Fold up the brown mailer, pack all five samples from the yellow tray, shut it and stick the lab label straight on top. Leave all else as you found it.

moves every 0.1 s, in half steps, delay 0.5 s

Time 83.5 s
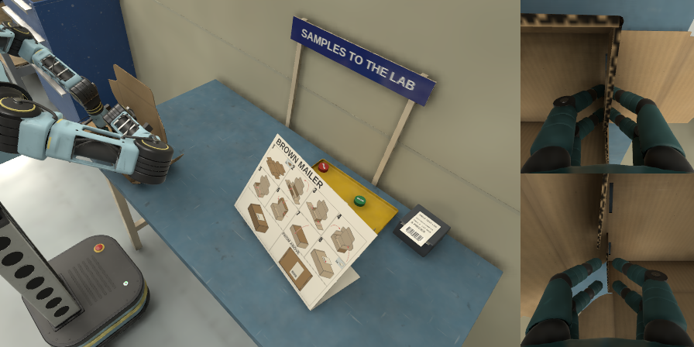C547 R420718470527591531425500566013t518485631i519515631m481515631r481485631e445648392 L369732507515598516425500567000t518504630i519492631m481493629r481506629e297653533

R514462486511482545500
R514468483515482544500
R514472483519484543500
R516476485524484541500
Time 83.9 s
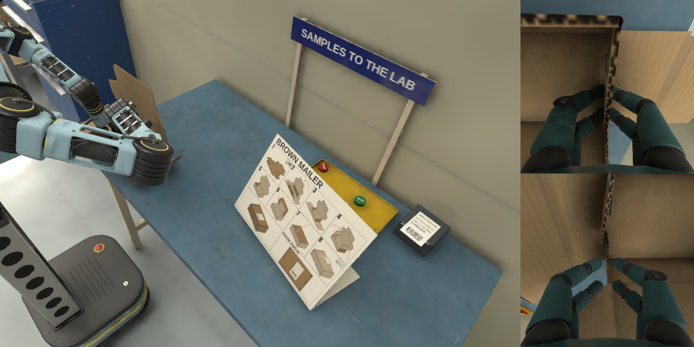C547 R419711468513594531422491562013t518485631i519515631m481515631r481485631e447642385 L369732507515598516425500567000t518504630i519492631m481493629r481506629e297653533

R516478487527486541500
R516480485529490538500
R514480483532494536500
R513480482537500531500
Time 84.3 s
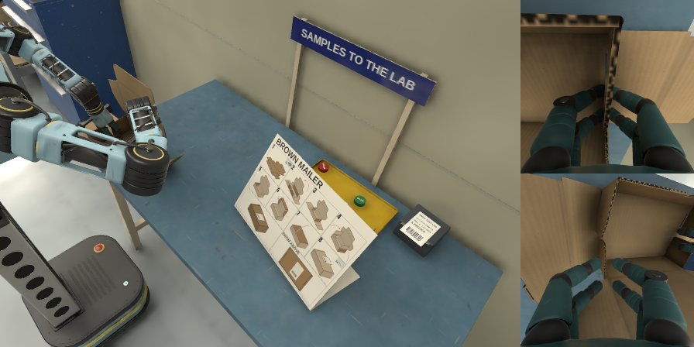C547 R421705466486592536421467552013t518485631i519515631m481515631r481485631e447637372 L369732507515598516425500567000t518504630i519492631m481493629r481506629e297653533

R513478485541504527500
R513476493544506524500
R516476507544510522500
R524482524535510516500
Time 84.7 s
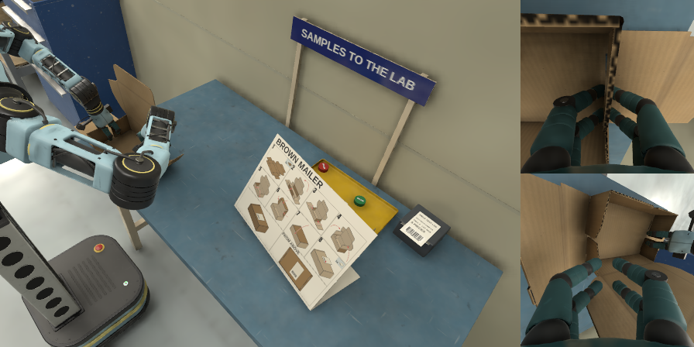C547 R423701463462579548428442539013t518485631i519515631m481515631r481485631e444636363 L369732507514598516425500567000t518504630i519492631m481493629r481506629e297653533

R532492538521506510500
R539500548510502504500
R542506554e517524548
R542510557r500499501
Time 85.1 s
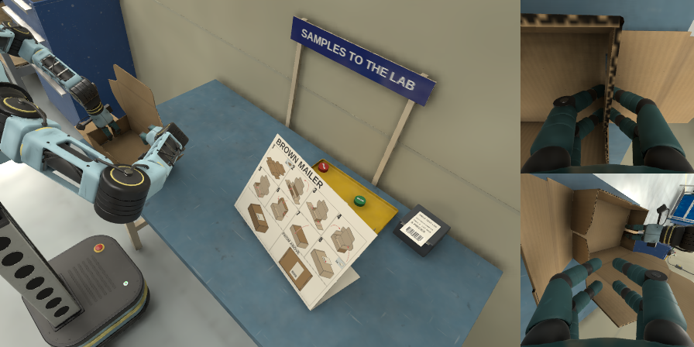C547 R425696461452559565439424524013t518485631i519515631m481515631r481485631e441635355 L369732507514598516425500567000t518504630i519492631m481493629r481506629e297653533

R541514555
R541518555
R538520555
R531518548r500497501
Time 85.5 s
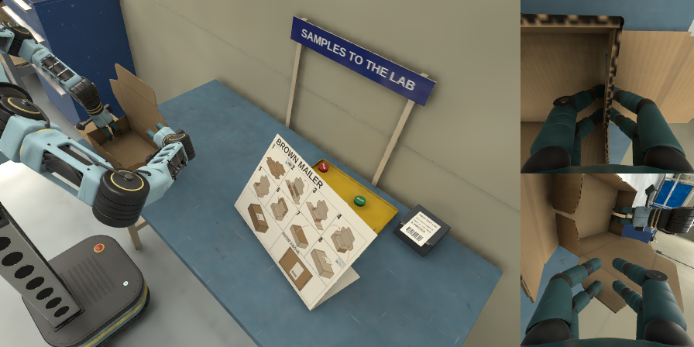C547 R431695467451547573445418516013t518485631i519515631m481515631r481485631e442640359 L369732507514598516425500567000t518504630i519492631m481493629r481506629e297653533

hold
R499498499r500497501
R481482457m500499501
R481470423r500499500
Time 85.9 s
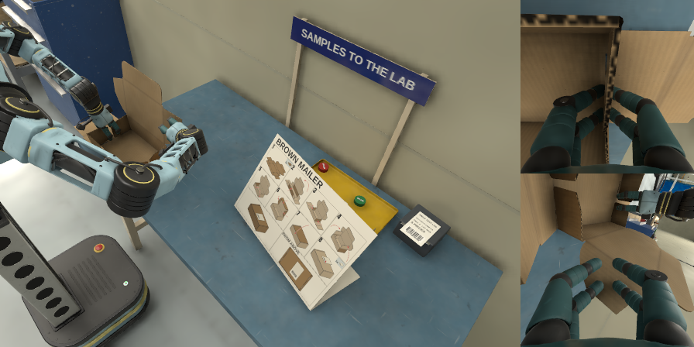C547 R438697476451547573445418515013t518485631i519515631m481515631r481487631e444644369 L369732507514598516425500567000t518504630i519492631m481493629r481506629e297653533

R499468402
R519478391499500504500t500495500i500505501m500505500r500494500
R529496384494496511500r500495500
R528518380491494517500i500505500r500497499
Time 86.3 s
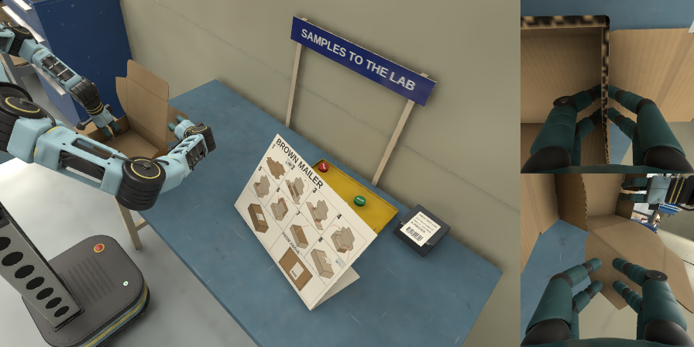C547 R441698479451547573445418515013t518485631i519515631m481516631r481484632e444645370 L369732506514598516425500566000t518504630i519492631m481493629r481506629e297653533

R522536380489492520500
R511558388487492521500
R498580404487492521500e499508499
R485602422487492521500
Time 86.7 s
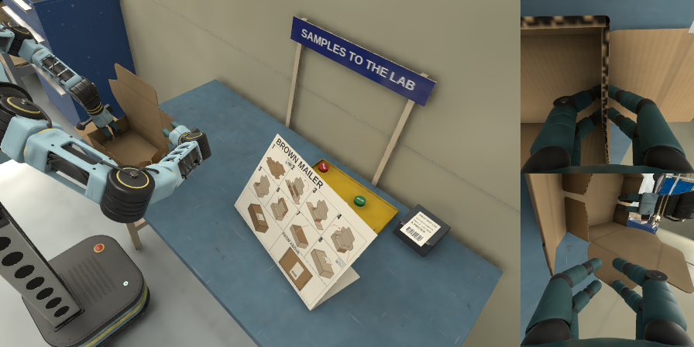C547 R442694463451547574445418516017t518483631i519517631m481517632r481481632e441638356 L369732506514598516425500566000t518504630i519492631m481493629r481506629e297653533

R476614442487492521500
R468622464486492520500
R460624491486494520500e493588552
R465602507487494515500e486584548
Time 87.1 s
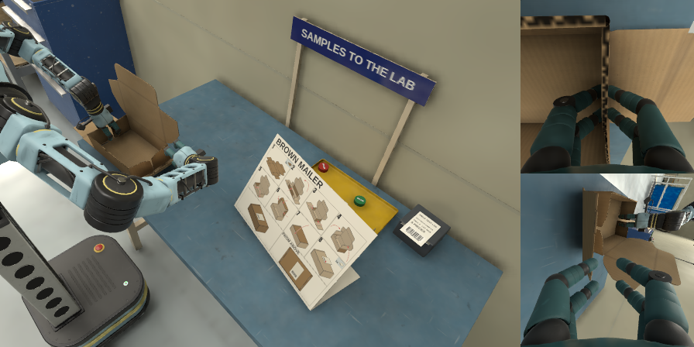C547 R445700443444546569454413520024t518480631i519520631m481520631r481480631e439636352 L369732506515598516425500566000t518504630i519492631m481493629r481506629e297653533

R476562510
R489526506
hold
Rr500499501
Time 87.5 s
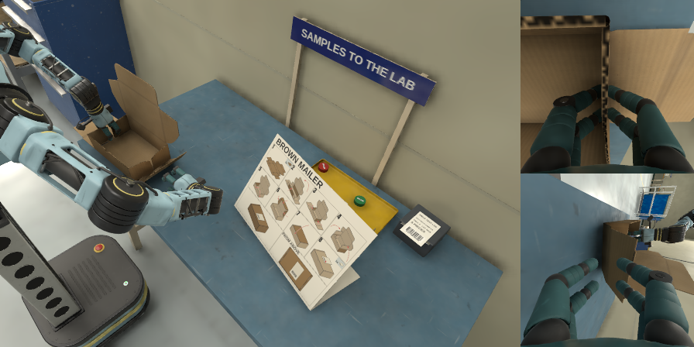C547 R441720433435542563464410524024t518480631i519520631m481520631r481480631e439646358 L369732506514598516425500566000t518504630i519492631m481493629r481506629e297653533

Rt500499500
R486498517500500503500t500498500r500497501
R467490544500496503500e496512507
R447476566t500495500i500502500m500502500r500495500
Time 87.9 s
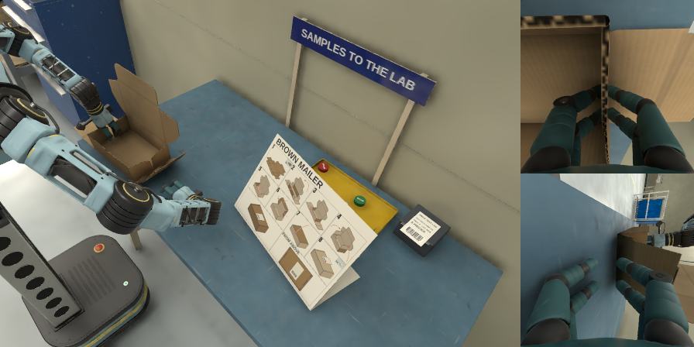C547 R438730434432541560469409527024t518480631i519520631m481520631r481481630e438653362 L369732506515598516425500566000t518504630i519492631m481493629r481506629e297653533

R437458573501496501500
R432444565500498497500t500496500i500505500m500505500r500496500
R433434557497500494500
R437434553492500489500t500496500i500506500m500506500r500496500
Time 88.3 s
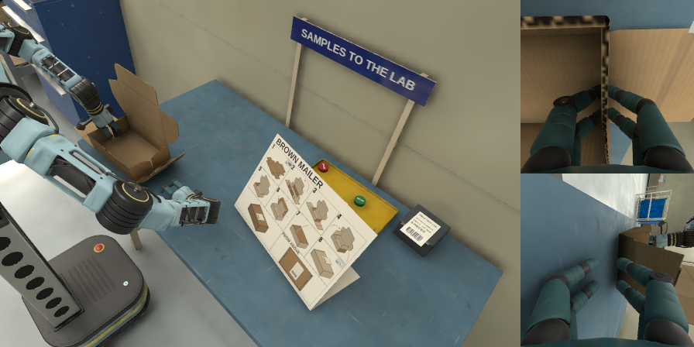C547 R437730435432542560468409528024t518480631i519520631m481520631r481480631e438653362 L369732506514598516425500566000t518504630i519492631m481493629r481506629e297653533

R440440550486500483500i500504500m500506500
R443454548480500477500m500506500
R445470546476500473500
R456482538479500473500m500504500
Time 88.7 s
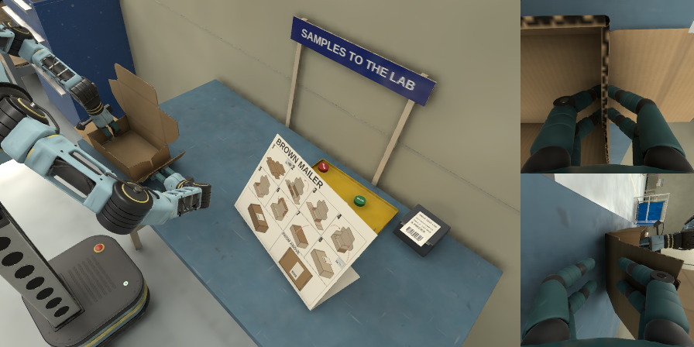C547 R427723446430542558467409527032t518475631i519523631m481523631r481476631e438652361 L369732506514598516425500566000t518504630i519492631m481493629r481506629e297653533

R472490525
hold
hold
R497502503
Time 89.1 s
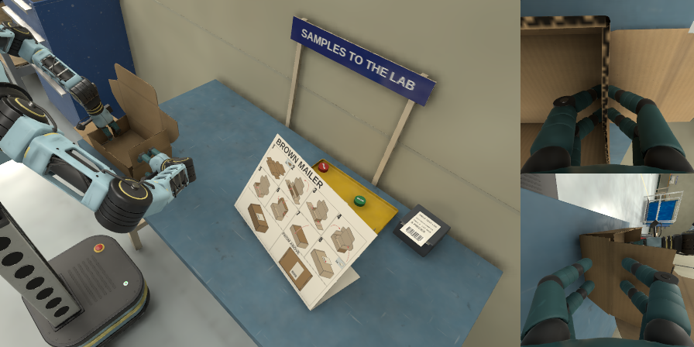C547 R417714454436555554458416535040t518472631i519528631m481528631r481472631e440646360 L369732506514598516425500566000t518504630i519492631m481493629r481506629e297653533

hold
R490508507494500497500i500502501e507496513 Lt501478486i500534476m500532479r500468478
R482516515489500489500e510500524 Lt501477485i500536474m500534477r500467476
R474522520483500480500 Li500536473m500534476
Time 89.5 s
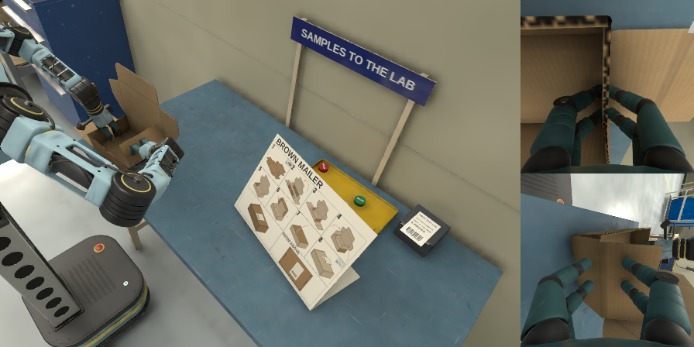C547 R413713458442564549450424541039t518472631i519527631m481528631r481472631e441645362 L369732506514598516425500566000t518504630i519492631m481493629r481506629e297653533

R479524518478500474500
R484528513479500476500m500499500
R491536508m500498500
R496544504496500496500i500502501
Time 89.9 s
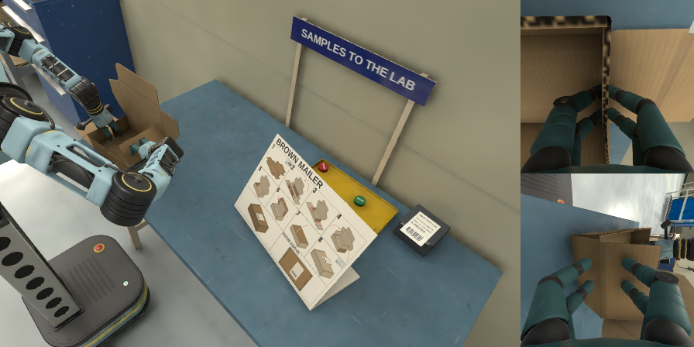C547 R412714458443566548449425543040t518472631i519528631m481529631r481472631e442645363 L369732506514598516425500566000t518504630i519492631m481493629r481506629e297653533

R500550500506500509500m500498500
R501546499504500507500m500497500
R500534500493500493500
R499520501482500476500m500496500
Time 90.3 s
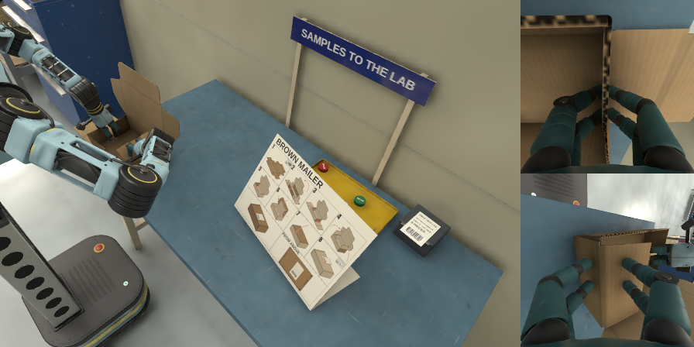C547 R410718460452578540440437550040t518472631i519528631m481530631r481472631e443646368 L369732507514598516425500566000t518504630i519492631m481493629r481505629e297653533

R499514501473500467500i500496500m500494500
R499512501473502464500t500504499i500494499m500494499r500506499
R500514500476502462500t500510498i500484496m500485497r500515496
R501516499482504459500t500516495i500474492m500475493r500525492e507500535
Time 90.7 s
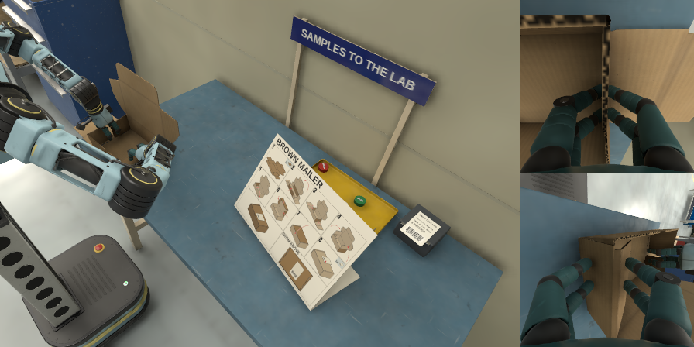C547 R410724460450576542442435548044t518472631i519532632m481531631r481472631e442649369 L369732507515598516425500566000t518504630i519492631m481493629r481505629e297653533

R503516497486504457500t500521492i500465485m500466486r500532485
R501514499489504457500t500510496i500480492m500481492r500518492
R499508501496504459500t500489505i500512505m500512505r500488504
R499506501502506459500t500487506i500514507m500514506r500487505
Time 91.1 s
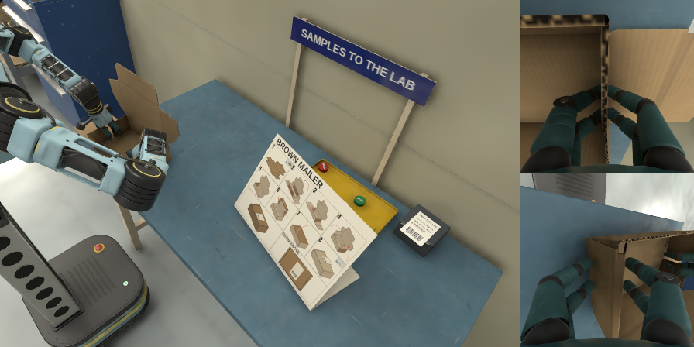C547 R409726460466589531431454556036t518476630i519528631m481528631r481477630e444648375 L369732507515598516425500566000t518504630i519492631m481493629r481505629e297653533

R501506501507506459500t500488505i500515506m500515506r500486504
R500504500509506458500t500500501i500500501m500500501r500501501
R501502501512504458500t500510497i500486496m500486496r500514496
R499500501510504465500t500517493i500474490m500475490r500525490
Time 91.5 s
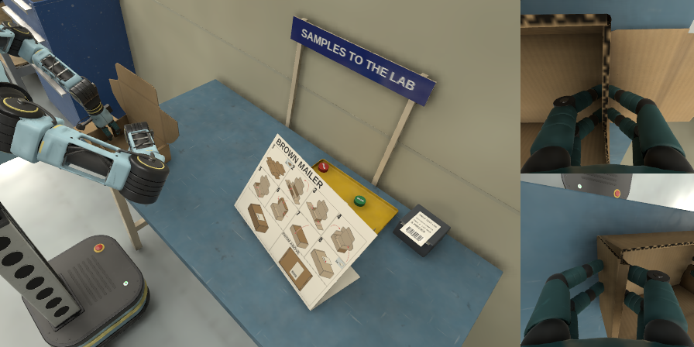C547 R410728460489596525424475560009t518487627i519512627m481512627r481488628e444649380 L369732507515598516425500566000t518504630i519492631m481493629r481505629e297653533

Rt500501500i500497500m500499500r500499500
Rm500505502
Rt500492503i500507502m500508502r500490503
Rt500503501i500501501m500502501r500496502
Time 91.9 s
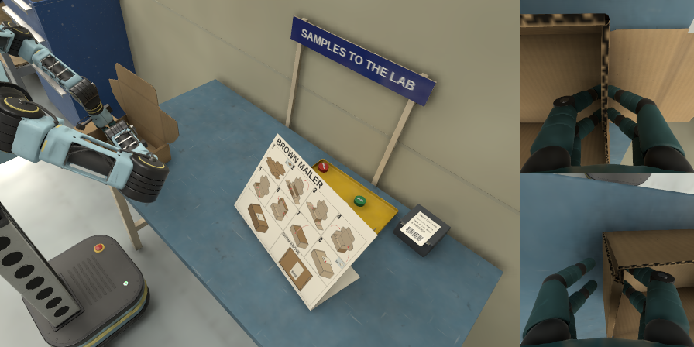C547 R411729460513595530422491562025t518480631i519522631m481520631r481482631e443653383 L369732507515598516425500566000t518504630i519492631m481493629r481505629e297653533

Ri500499500
Ri500499500
Rt500505500
Rt500505500
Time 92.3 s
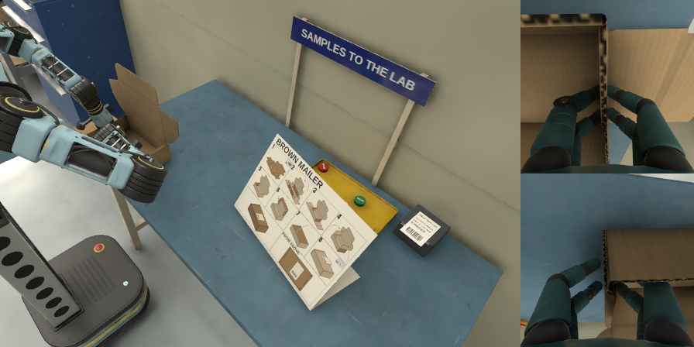C547 R411728460522592532422496563021t518482631i519519631m481518631r481482630e442655384 L369732507515598516425501567000t518504630i519492631m481493629r481505629e297653533

Rt500505500
Rt500506500
Rt500509496i500483494m500484494r500516494
Rt500518490i500469485m500470485r500530485
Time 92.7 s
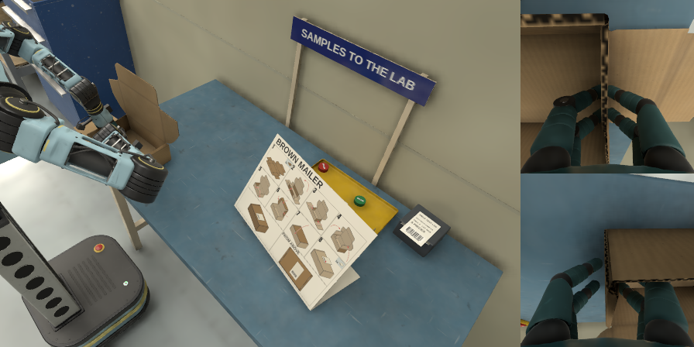C547 R411728460522592532422497563017t518487631i519520632m481519631r481481632e442655384 L369732507515598516425500567000t518504630i519492631m481493629r481505629e297653533

Rt500524483i500461475m500462475r500537476
R497500503i500468479m500467478r500526482
Ri500469480r500525483
Rt500522486m500468479
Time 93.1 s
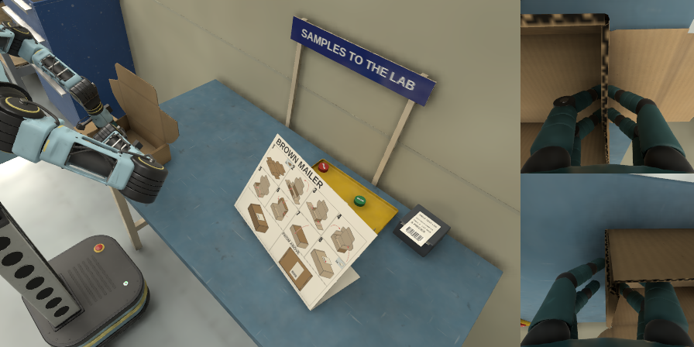C547 R411728460522592532422497563010t518492632i519518631m481517631r481484631e442655384 L369732507515598516425500567000t518504630i519492631m481493629r481505629e297653533

hold
R499498501504498504500
R500498500510494513500
R500498500513492518500
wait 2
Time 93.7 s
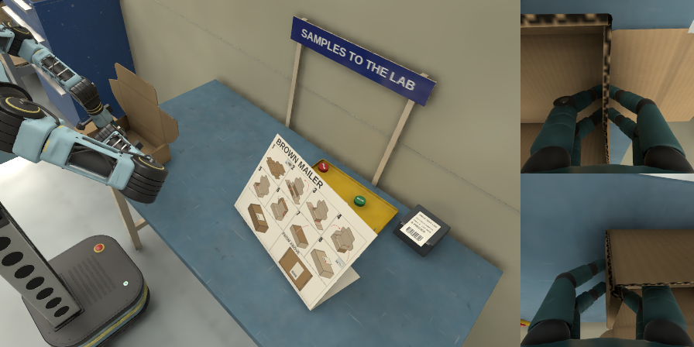C547 R411729460522592532422497563002t518494629i519512629m481512629r481493627e442655384 L369732507515598516425500566000t518504630i519492631m481493629r481505629e297653533

hold
hold
R499498501507494510500 Lt501482489i500529481m500527483r500473483
R500498500513490518500 Lt500494497i500511495m500510496r500490496
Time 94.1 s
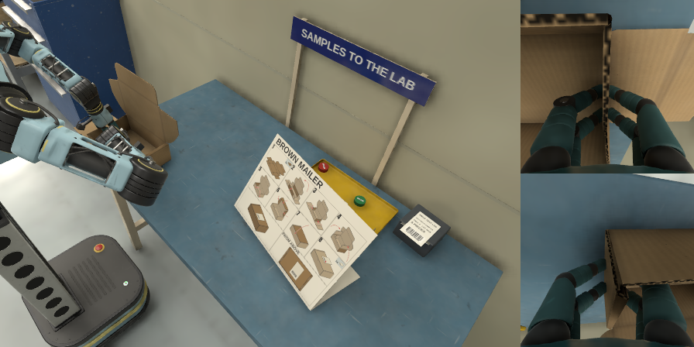C547 R412729460515592537420489560002t518494629i519513629m481512629r481494627e443653379 L369732507515598516425500566000t518504630i519492631m481493629r481505629e297653533

R500496500514492517500 Lt500501500i500499500m500499500r500501500
L493520499t500503500i500497500m500497500r500503500
Rt500520488i500467479m500466478r500523486 L494488500t500505500i500495500m500495500r500504500
L494454500t501509501i500493501m500492501r500507501
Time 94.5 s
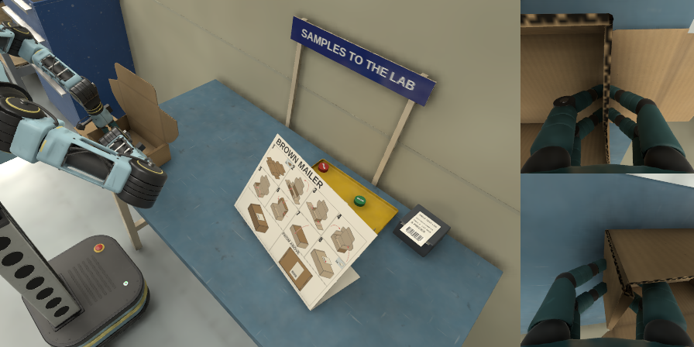C547 R412728460512591539420486558003t518494629i519513630m481512630r481494627e443652378 L369732507515598516425500566000t518504630i519492631m481493629r481505629e297653533

L496422499t501509501i500492502r500508502
L496406499t501505501i500497501m500498502
L499404499t500501500m500500501r500503501
L503408497500502500500t500495500i500505500m500503501r500496500
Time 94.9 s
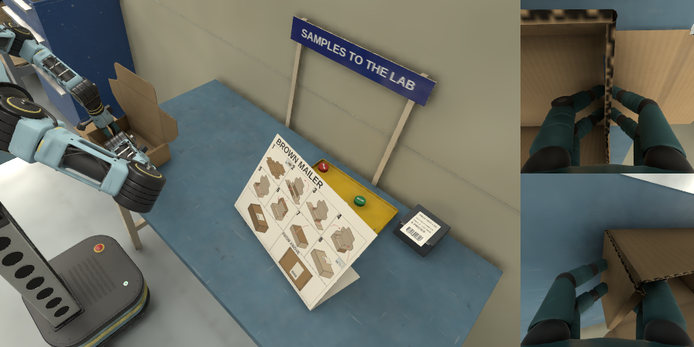C547 R412728460504589545419477554003t518495629i519513630m481513630r481495626e443650373 L368733506513598514425500566002t518508630i519490630m481490629r481509629e297653533

L523432486499514499500m500504500
L545458472499528496500t500495500i500505500m500504500r500495500
Ri500466477m500466476 L565482461500538494500t500495500i500505500m500505500r500495500e559498500
L574492455501544493500t500495500i500505500m500504500r500496500
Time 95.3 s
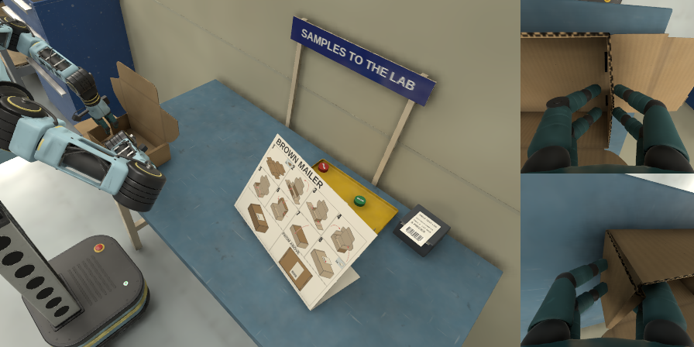C547 R411728460504589544419477554003t518495628i519514630m481513630r481494626e443650373 L368719507513598514425500567016t519516631i519484631m481485631r481516631e295648535

L572494454501544493500t500495500i500505500m500504500r500495500
L570496451500544492500i500505500m500505500r500495500
L565492450499544493500t500499500i500502499m500501500r500499500
L564490448499544493500t500496498i500507497m500505498r500495498
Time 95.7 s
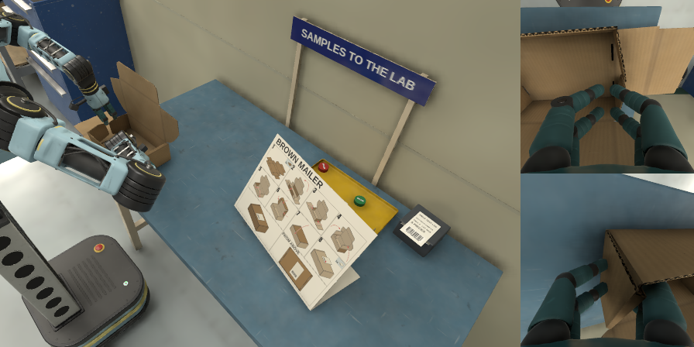C547 R411728460504590544419477554003t518495628i519514630m481513630r481495626e443650373 L374710503517598512434502575004t519509631i519490631m481489631r481511631e300646536

L565490447500544492500t500495498i500507497m500505498
L570492445501544490500m500505498
L575496445503544489500
L580496450503544489500
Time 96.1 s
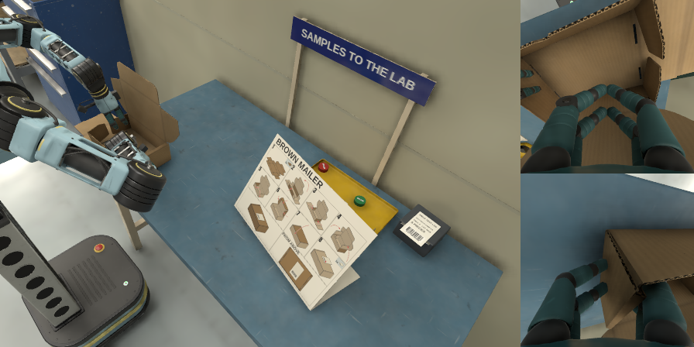C547 R412728460504590544419477554003t518495628i519514630m481513630r481495626e443650373 L387709495523597507456504590000t519506632i519493632m481493631r481507631e312646534

L578492460503544489500
L572486468503544489500
L565482475501544490500t500497498i500506497
L562486475501544490500
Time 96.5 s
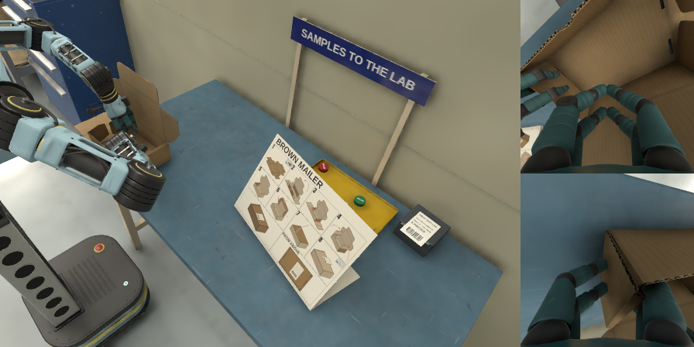C547 R412728460504590544419477554003t518495628i519514630m481513630r481495626e443650373 L399708486528596501481504598000t519505631i519493631m481494631r481506631e322647530

L568500467502544487500
L572514460503540486500t500497499i500505498
L554516466503528489500e537504469
Le523498483
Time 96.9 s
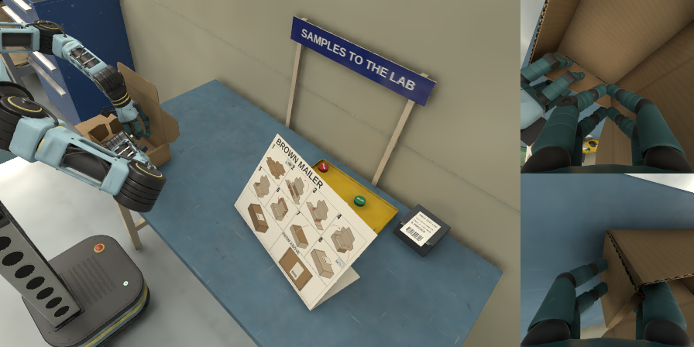C547 R412728460504590544419477554003t518495628i519514630m481513630r481495626e443650373 L412706479532595495507503600000t519505631i519493631m481494631r481506631e332646526

Rt500519489m500465475r500523486
L497500500
Lt500497499m500504498
hold
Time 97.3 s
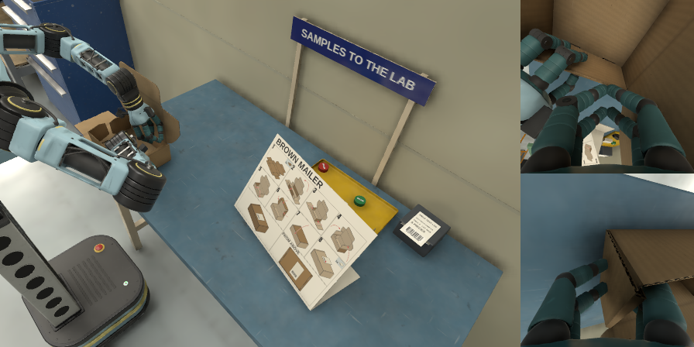C547 R412728460504590544420477555002t518495628i519514630m481513630r481494626e443650373 L424707473536593488531501595000t519506631i519493631m481494631r481506631e340646520

Lt500498499i500504498
L497500500r500496498
R497498497 L496500501
hold
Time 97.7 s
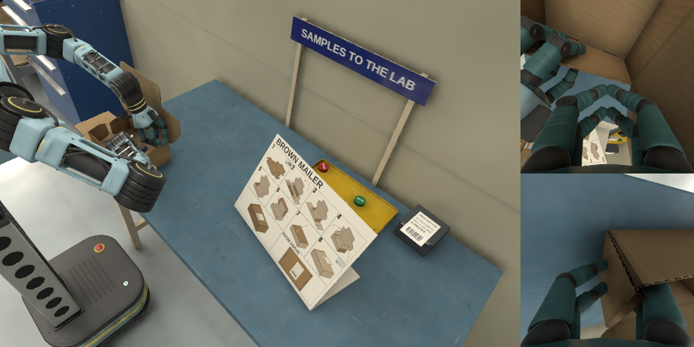C547 R412728460504590544419477555003t518495628i519514630m481513630r481494626e443650373 L425707472537592487532500595000t519506631i519493631m481494631r481506631e341646520

hold
Rt500518490
hold
hold
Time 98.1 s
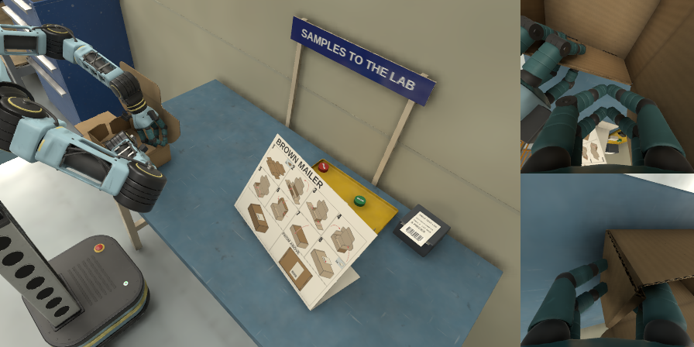C547 R412728460504590544419477554003t518495628i519514630m481513630r481494626e443650373 L425708472537592487532500595000t519506631i519493631m481493631r481506631e341646520

Rt500514493i500471482m500470480r500517491 L496512501500502500500
Rt500511495i500475486m500474484r500512494 L496526501
Rt500509497i500478488m500477487r500509496 L496532501m500503499
Rt500508497i500481490m500479488r500507497 L497528500499502499500r500497499
Rt500507498i500483491m500481490r500506498 L497524500
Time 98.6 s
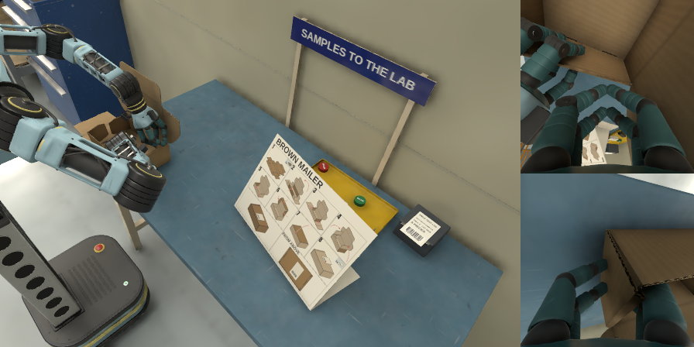C547 R412728460504590544419477554003t518495628i519514630m481513630r481494627e443650373 L425708472537592487532500595000t519506631i519493631m481493631r481506631e340646520

Ri500484492m500482490r500505498 L494526503m500503498r500497498
Rt500506498i500485493m500483491r500505499 L496526504t500496498i500506498m500507497r500494497
Ri500486494m500484492r500504499 Lt500491495i500513494m500513493r500487493
Rm500485492 Lt500489494i500517492m500517491r500484491
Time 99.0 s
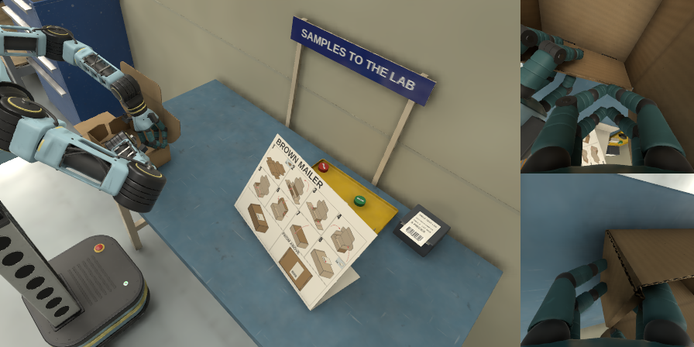C547 R412728460504590544419477554004t518494629i519514630m481513630r481493627e443650373 L425711473537592487533500594000t519506631i519493631m481493631r481506631e340648519

Ri500487494 Lt500489495m500516492r500485492
hold
Lt500490496i500516493
Ri500488494m500486493 L497528508
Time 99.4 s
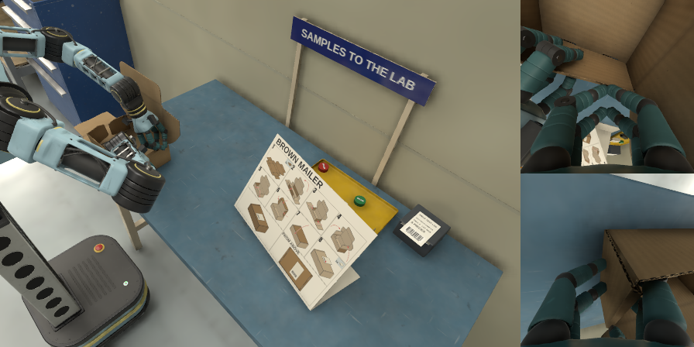C547 R411729459504589544419477554005t518493630i519514630m481513630r481492628e443650373 L425712472537592486534500594000t519506630i519493630m481493631r481506630e340648519

L497532508t500489496i500517494
hold
hold
Lt500490496i500517493r500486493
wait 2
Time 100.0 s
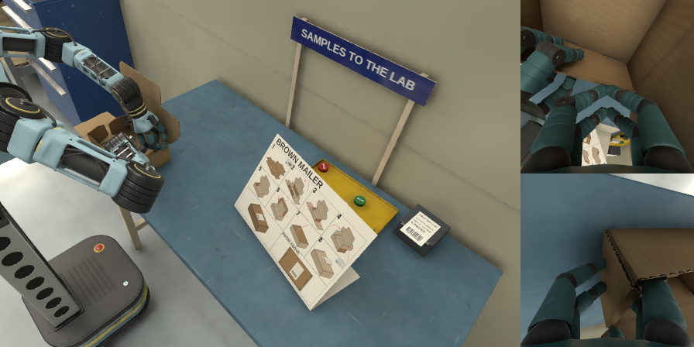C547 R411729459504589545419477554005t518492630i519514630m481513630r481492628e443650373 L425712472537592486534500594000t519505630i519494629m481494630r481505630e340648519

Lm500515493
hold
Rt500505498i500491496m500489495r500503499
Rt500502500i500497499m500496499r500501500 L499530507
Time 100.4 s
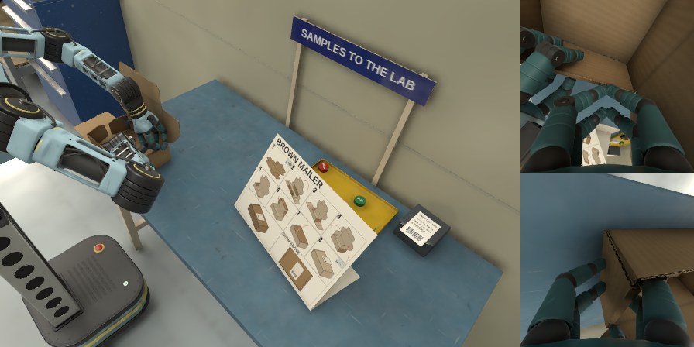C547 R411729459504589545419477554005t518492630i519514630m481513630r481492628e443650373 L424712472537592486534501594000t519504630i519494629m481494630r481505630e340648519

Rt500499500i500501500m500501500r500499500 L499532507
Rt500497500i500503500m500503500r500497500 L499534507
Rt500495500i500505500m500505500r500495500 L499534507
R501500501499500501500t500496500r500496500
Rt500494500i500502500m500502500r500498501
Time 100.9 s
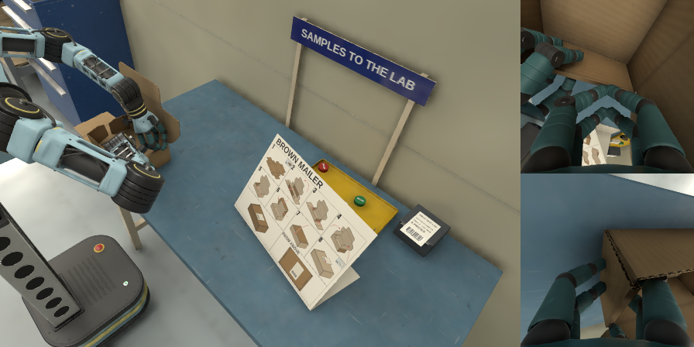C547 R411728459504589545419477554006t519492631i519514630m481513630r481492628e443650373 L424713472537592486534501594000t519504630i519494629m481494630r481505630e340648519

Ri500499500m500499500r500497501
Rm500499500r500497502
Rr500497501
Rt500499500r500497501
